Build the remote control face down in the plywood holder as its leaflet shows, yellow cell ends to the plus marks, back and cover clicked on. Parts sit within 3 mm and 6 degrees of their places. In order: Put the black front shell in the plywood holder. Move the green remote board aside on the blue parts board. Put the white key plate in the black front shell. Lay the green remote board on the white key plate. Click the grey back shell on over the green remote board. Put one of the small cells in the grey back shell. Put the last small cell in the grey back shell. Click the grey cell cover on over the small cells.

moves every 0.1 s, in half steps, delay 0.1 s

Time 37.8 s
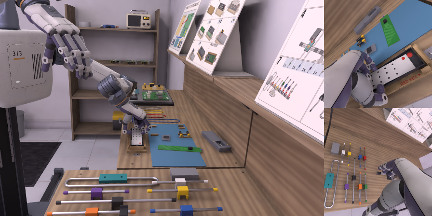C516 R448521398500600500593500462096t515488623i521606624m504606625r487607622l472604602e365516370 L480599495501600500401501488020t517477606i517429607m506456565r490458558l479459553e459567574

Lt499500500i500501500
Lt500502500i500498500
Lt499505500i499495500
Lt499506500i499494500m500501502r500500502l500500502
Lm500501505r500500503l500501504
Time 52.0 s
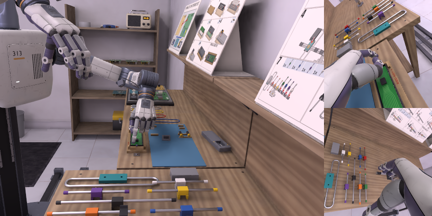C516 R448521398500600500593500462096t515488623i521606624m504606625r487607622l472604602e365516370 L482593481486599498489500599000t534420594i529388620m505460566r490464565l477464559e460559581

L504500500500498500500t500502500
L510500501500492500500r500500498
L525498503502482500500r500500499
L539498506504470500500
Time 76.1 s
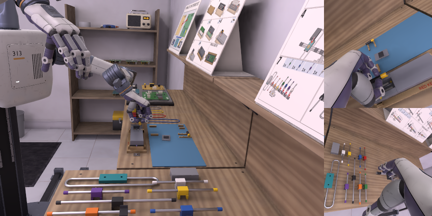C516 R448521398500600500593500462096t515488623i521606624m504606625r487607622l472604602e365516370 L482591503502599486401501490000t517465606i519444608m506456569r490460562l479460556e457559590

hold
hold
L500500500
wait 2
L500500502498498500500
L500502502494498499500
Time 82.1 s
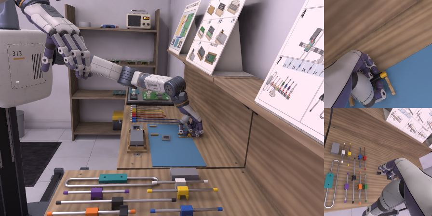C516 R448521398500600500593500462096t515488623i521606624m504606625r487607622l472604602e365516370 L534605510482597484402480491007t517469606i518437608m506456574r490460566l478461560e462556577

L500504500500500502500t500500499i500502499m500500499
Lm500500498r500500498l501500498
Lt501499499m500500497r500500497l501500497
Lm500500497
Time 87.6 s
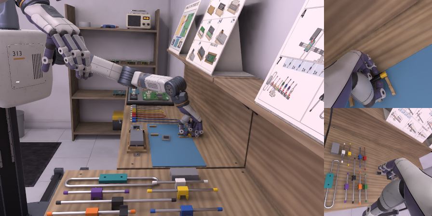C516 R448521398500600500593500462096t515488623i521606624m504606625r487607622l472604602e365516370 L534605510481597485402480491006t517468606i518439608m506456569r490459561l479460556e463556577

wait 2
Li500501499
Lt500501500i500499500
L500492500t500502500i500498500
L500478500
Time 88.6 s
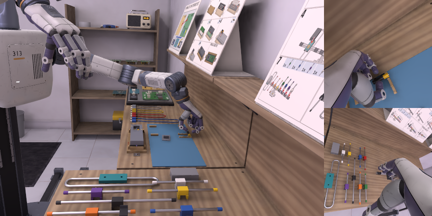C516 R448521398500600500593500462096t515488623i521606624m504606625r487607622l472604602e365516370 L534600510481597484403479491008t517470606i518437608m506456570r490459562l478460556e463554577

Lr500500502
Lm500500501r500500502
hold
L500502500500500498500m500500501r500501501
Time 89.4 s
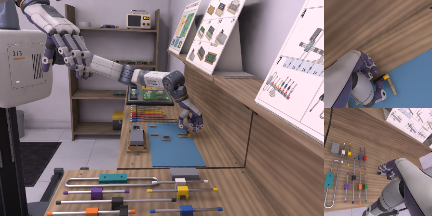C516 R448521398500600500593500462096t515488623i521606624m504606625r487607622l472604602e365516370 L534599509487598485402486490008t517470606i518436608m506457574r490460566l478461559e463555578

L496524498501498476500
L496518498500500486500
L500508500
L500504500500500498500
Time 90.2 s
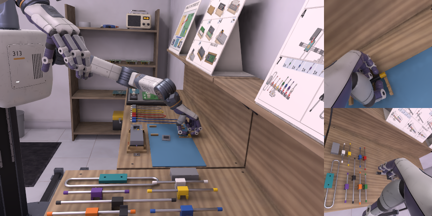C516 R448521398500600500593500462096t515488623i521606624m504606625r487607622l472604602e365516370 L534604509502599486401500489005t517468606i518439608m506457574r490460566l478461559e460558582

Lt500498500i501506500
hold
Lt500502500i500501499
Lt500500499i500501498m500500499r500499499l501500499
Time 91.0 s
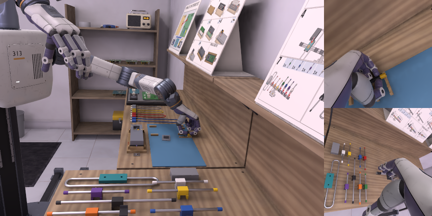C516 R448521398500600500593500462096t515488623i521606624m504606625r487607622l472604602e365516370 L534604509501599485401500489001t517466606i519444608m507456571r490460563l479461557e460558582

Li500502499m500500498
hold
Lt500498500l501500499
L500494500
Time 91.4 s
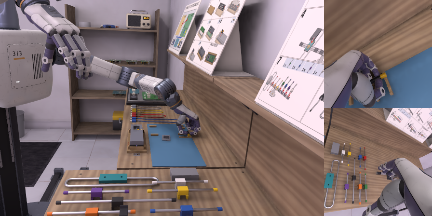C516 R448521398500600500593500462096t515488623i521606624m504606625r487607622l472604602e365516370 L534604509501599485401500489000t518465606i519444608m507456569r490459562l478460556e460558582

L500486500
L496470500502506498500
L488456499504518498500
L475448497506540495500
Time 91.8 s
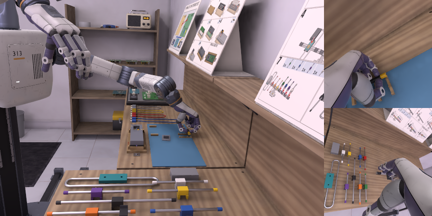C516 R448521398500600500593500462096t515488623i521606624m504606625r487607622l472604602e365516370 L534600509502599486400501492000t518465606i519444608m507456569r490460562l479460556e461557582

L461448494505562493500
L451456494507578493500e485470558
L445464494509588493500e484468554
L441472493509594493500e485472546
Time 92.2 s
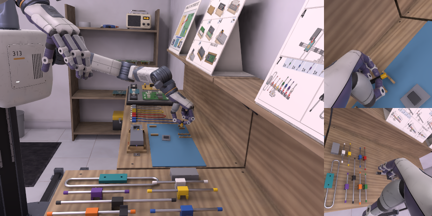C516 R448521398500600500593500462096t515488623i521606624m504606625r487607622l472604602e365516370 L526590508501600490406504534000t518465606i519444608m507456569r490460562l479460556e459552591

L441478491507596495500e490480531
L441482491508596497500e494484519
L441486491508596497500
L441490491508596499500
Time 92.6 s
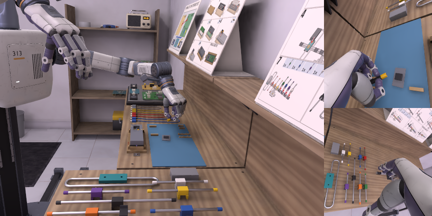C516 R448521398500600500593500462096t515488623i521606624m504606625r487607622l472604602e365516370 L514586507501600496446503584000t518465606i519444608m507456569r490460562l479460556e457547597

L441494491508596501500
L440496489508596503500
L440498489508596503500
L441500491509596505500
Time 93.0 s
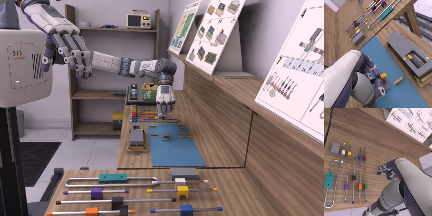C516 R448521398500600500593500462096t515488623i521606624m504606625r487607622l472604602e365516370 L502585505501600502508498600000t518465606i519444608m507456569r490460562l479460556e459547594

L441504491509596507500
L440508489509596509500e526498431
L440510489509596509500e524496429
L441514491509594511500e522500425
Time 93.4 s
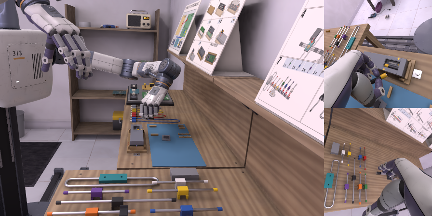C516 R448521398500600500593500462096t515488623i521606624m504606625r487607622l472604602e365516370 L491586503500600507567495574000t518465606i519444608m507456569r490460562l479460556e463548583

L445520490509588511500e516502430
L453524491507576511500e514488444
L461528494507564509500e513476454
L473528497505544507500e510478467
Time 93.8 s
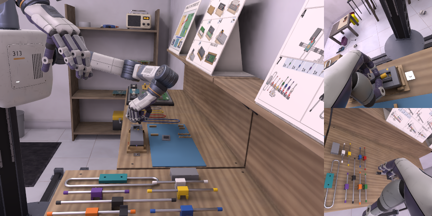C516 R448521398500600500593500462096t515488623i521606624m504606625r487607622l472604602e365516370 L480590502499599512596498526000t518465606i519444608m507456569r490460562l479460556e467547570

L484526498502524504500e506486481
L494518499500510502500e503492492
L498508500
hold
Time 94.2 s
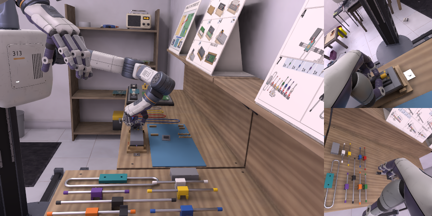C516 R448521398500600500593500462096t515488623i521606624m504606625r487607622l472604602e365516370 L477594502499599514599500510000t518465606i519444608m507456569r490460562l479460556e468543566

hold
hold
L500502500504500500500
L500504502506502501500
L500504500
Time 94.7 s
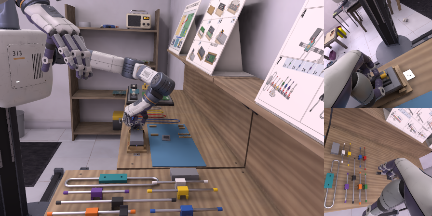C516 R448521398500600500593500462096t515488623i521606624m504606625r487607622l472604602e365516370 L477594502499599515600500510000t518465606i519444608m507456569r490460562l479460556e468543565

L500506500502502500500
Lt500499500i500501500
Lt500501500i500499500
Lt500504500i500497500
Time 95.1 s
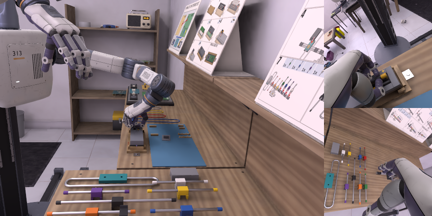C516 R448521398500600500593500462096t515488623i521606624m504606625r487607622l472604602e365516370 L477595502499599517600500509000t518465607i519444608m507456569r490460562l479460556e468544564

Lt500505501i499495500
Lt500502500i499494500m500500502r500500501l500500501
Lr500500502l500500502
Lm500500502l500501503
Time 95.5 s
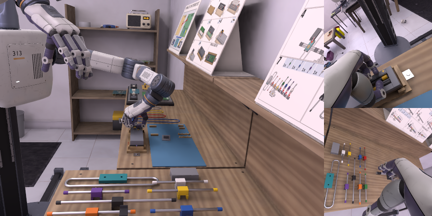C516 R448521398500600500593500462096t515488623i521606624m504606625r487607622l472604602e365516370 L477595502499599517600500509006t518469607i518439608m507457570r490460562l479460556e468544564

Lm500500502r500500502
L500494500m500500502r500500502
L500488500m500500502r500500502l500500501e504484500
L500484500i500501499e504478502
L500484500e504476502
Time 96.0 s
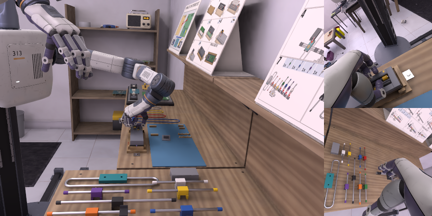C516 R448521398500600500593500462096t515488623i521606624m504606625r487607622l472604602e365516370 L477594502499599517600500509006t518468606i518437608m507457573r490460565l478461559e469543564

hold
hold
L500500500m499500501
hold
hold
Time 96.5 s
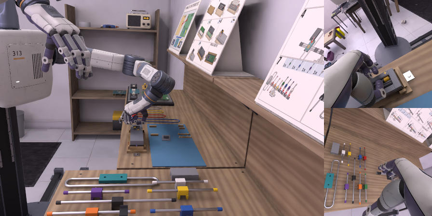C516 R448521398500600500593500462096t515488623i521606624m504606625r487607622l472604602e365516370 L477592502499599517600500509006t518468606i518438608m506457574r490460566l478461559e469540565

L502496502500494500500t499507500i499493500
L506490501502488498500
L514488500500474496500
L522488499497462494500
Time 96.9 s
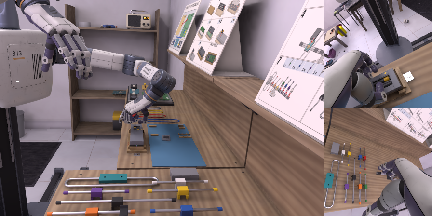C516 R448521398500600500593500462096t515488623i521606624m504606625r487607622l472604602e365516370 L478591502499599517599499514015t517474606i517432608m506457574r490460566l478461559e469539565

L536490500495446494500
L546490497493434493500e493492545
L558494497491422495500e490496551
L564498497491416495500e488502552
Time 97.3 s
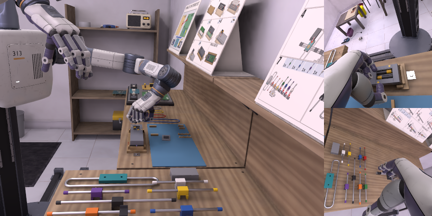C516 R448521398500600500593500462096t515488623i521606624m504606625r487607622l472604602e365516370 L485589501497599513586496551016t517475606i517431608m506457574r490460566l478461559e468539572

L566504498492412499500e486504552
L568506498492412499500
L568510500494418501500
L564514501496426502500
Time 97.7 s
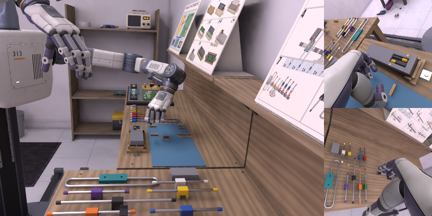C516 R448521398500600500593500462096t515488623i521606624m504606625r487607622l472604602e365516370 L498589501492600505543499590016t517475606i517431608m506457574r490460566l478461559e466539581

L556518500499438506500
L546518501501452506500
L534518500500472504500
L522516499500486502500
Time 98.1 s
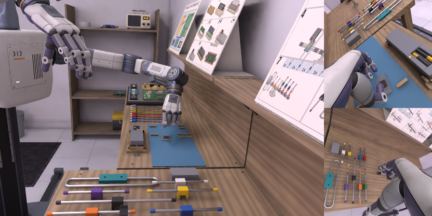C516 R448521398500600500593500462096t515488623i521606624m504606625r487607622l472604602e365516370 L509593501487599501505500600016t517475606i517431608m506457574r490460566l478461559e465541584

L510510499500494502500
hold
hold
L498506500
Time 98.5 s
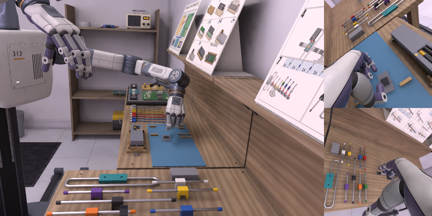C516 R448521398500600500593500462096t515488623i521606624m504606625r487607622l472604602e365516370 L511594501486599500501500600016t517475606i517431608m506457574r490460566l478461559e465541583

L498512500500502500500e500496500
L498524498
L500532498500502498500
L498540498
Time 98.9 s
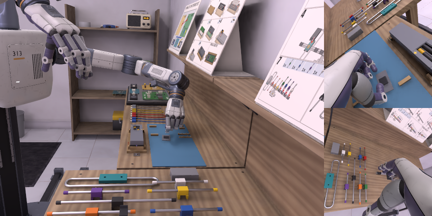C516 R448521398500600500593500462096t515488623i521606624m504606625r487607622l472604602e365516370 L510597500486599500502500600016t517475606i517431608m506457574r490460566l478461559e465541583

L500534500
L500524500
L500514500
L500506500
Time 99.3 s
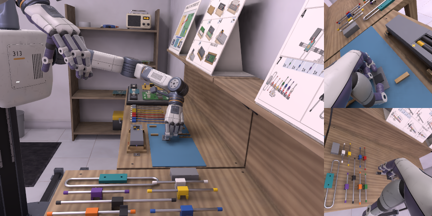C516 R448521398500600500593500462096t515488623i521606624m504606625r487607622l472604602e365516370 L510604500486599500502500600016t517475606i517431608m506457574r490460566l478461559e465545582

hold
hold
Lt501488500i502512500
hold
Lt500495500i500501500
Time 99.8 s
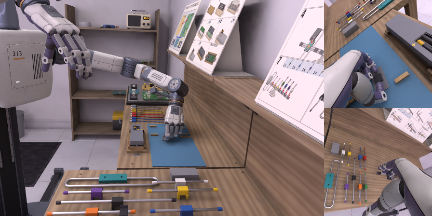C516 R448521398500600500593500462096t515488623i521606624m504606625r487607622l472604602e365516370 L510604500487599500502500600008t517470607i518437608m506457574r490460566l478461559e465545582

Lt500501498i499499498m501500498r500500498l501500499
Li500500498m501500497r500500497l501500497
Lt500500499i500503499m500500497r500500497
L500500500m500500497r500500497l500500497
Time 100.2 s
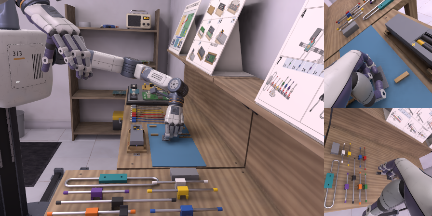C516 R448521398500600500593500462096t515488623i521606624m504606625r487607622l472604602e365516370 L510604500487599500502500600007t517469605i518437607m507457572r490460564l479461557e465545582

Lt500498500m500500497r500500497
Lt501497499i501503499m500500497l500499498
L500500500m500500497r500499498
L500492500m500499498l500499499
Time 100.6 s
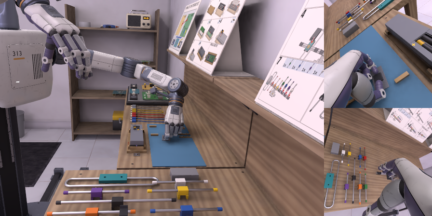C516 R448521398500600500593500462096t515488623i521606624m504606625r487607622l472604602e365516370 L510604500487599500502500600006t517469606i518438607m506457568r490460560l479460555e465545582

L500482500i500503499r500499499
L496464500
L490450501500498500500
L472434501500496500500
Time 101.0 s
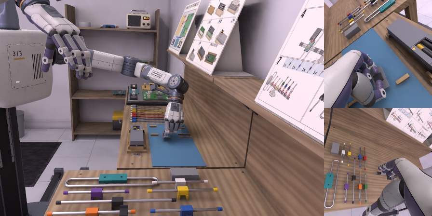C516 R448521398500600500593500462096t515488623i521606624m504606625r487607622l472604602e365516370 L510599500487599500502500600007t518469606i518438608m506456567r490459559l478459554e465544583

L450426504500494500500e489462546
L424434507500492500500e479460563
L404452507500490500500
L396482508500490500500
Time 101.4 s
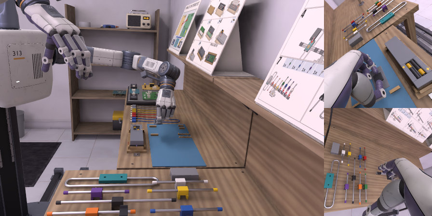C516 R448521398500600500593500462096t515488623i521606624m504606625r487607622l472604602e365516370 L499586501487599500497500600007t518469606i518438608m506456567r490459559l478459554e462537591

L404506507500490500500
L426530506
L452540502500496502500
L476538501
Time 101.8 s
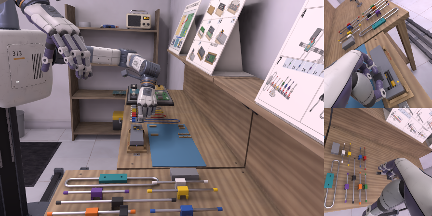C516 R448521398500600500593500462096t515488623i521606624m504606625r487607622l472604602e365516370 L482588503488599499492500600007t518469606i518438608m506456567r490459559l478459554e457535602

L490526501
L498514500
hold
hold
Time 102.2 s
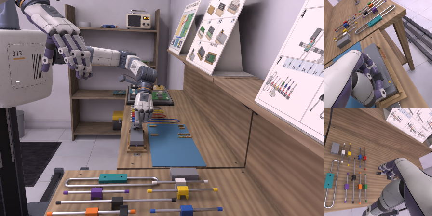C516 R448521398500600500593500462096t515488623i521606624m504606625r487607622l472604602e365516370 L479593503487599499491500600007t518469606i518438608m506456567r490459559l478459554e456537603

hold
L502502500498502500500
L502506500
L502508500
L500508500500502500500
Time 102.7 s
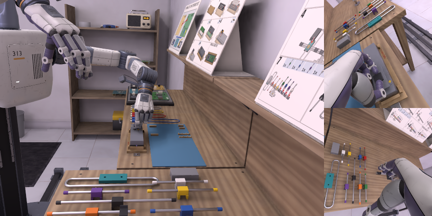C516 R448521398500600500593500462096t515488623i521606624m504606625r487607622l472604602e365516370 L480594502487599498492501600007t518469606i518438608m506456567r490459559l478459554e456538603

L500512500
L500514500
L500518500
L500522500t499498499
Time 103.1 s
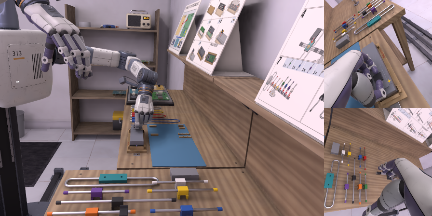C516 R448521398500600500593500462096t515488623i521606624m504606625r487607622l472604602e365516370 L480595502487599498493501600007t518468606i518437607m506456567r490459559l478459554e456539602

hold
hold
hold
L500508500
L500498500t500498500i501503500
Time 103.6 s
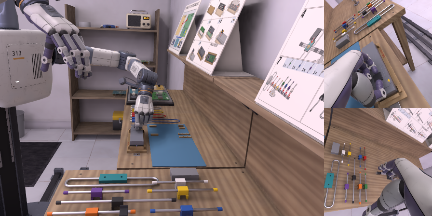C516 R448521398500600500593500462096t515488623i521606624m504606625r487607622l472604602e365516370 L480595502488599498492501600007t518468605i518437607m506456567r490459559l478459554e456539602

L500498500t500499500i500501500
Lt500501500i500499500
Lt500504501i499496499
Lt500505500i500495500
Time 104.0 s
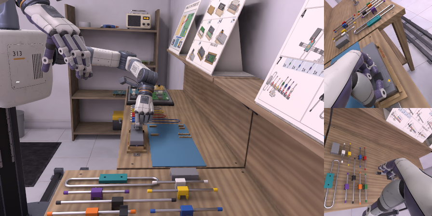C516 R448521398500600500593500462096t515488623i521606624m504606625r487607622l472604602e365516370 L480595502487599499493500600008t518469606i518437607m506456567r490459559l478459554e456539602

L500500500i500497500m500500501r500500501l500500501
Lm500500502r500500502
Lt499501500i499499500m500501504r500501503l500501502
L500496500m500501505r500501503l501502503e500492502
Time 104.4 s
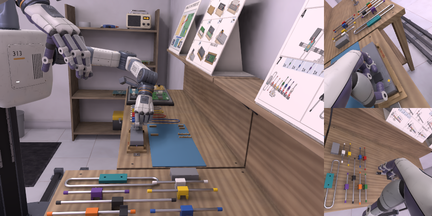C516 R448521398500600500593500462096t515488623i521606624m504606625r487607622l472604602e365516370 L480595502487599499493500600014t518474606i518433607m506456568r490459561l478459555e456539602

L500486500m500500504r500501503e502488500
L500468500i500499501m500500503l501501502e502486500
L500440500t500501501r500500502l500500502e500478504
L500414500e502470502
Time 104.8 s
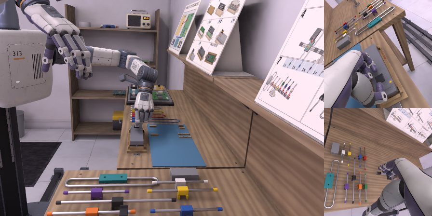C516 R448521398500600500593500462096t515488623i521606624m504606625r487607622l472604602e365516370 L480591502487599499493500600015t517474606i517432607m506457573r490460564l479462558e456537603

L500398500m500500501e502466502
L498400500r500500501e502466502
L500420500e504468498
L500450500e504480496
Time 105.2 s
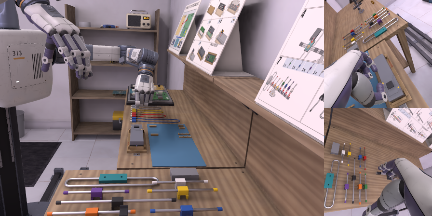C516 R448521398500600500593500462096t515488623i521606624m504606625r487607622l472604602e365516370 L480572503487599498493501600016t517475607i517431608m506457574r490460566l479461559e456531603

L500478500
hold
hold
hold
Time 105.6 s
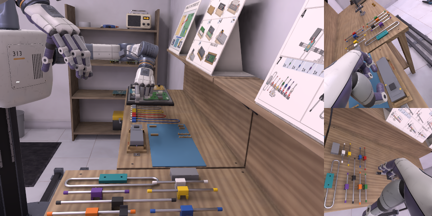C516 R448521398500600500593500462096t515488623i521606624m504606625r487607622l472604602e365516370 L480567503487599499493501600016t517475607i517431608m506457574r490460566l479461559e457528603

hold
hold
hold
hold
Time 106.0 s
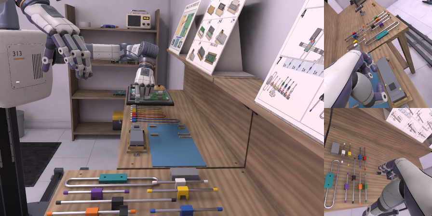C516 R448521398500600500593500462096t515488623i521606624m504606625r487607622l472604602e365516370 L480567503487599499493500600016t517475607i517431608m506457574r490460566l479461559e457528603

hold
hold
hold
hold
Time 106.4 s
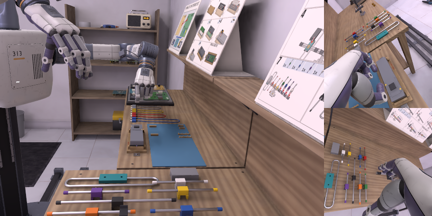C516 R448521398500600500593500462096t515488623i521606624m504606625r487607622l472604602e365516370 L480567503487599499493500600016t517475607i517431608m506457574r490460566l479461559e457528603

done
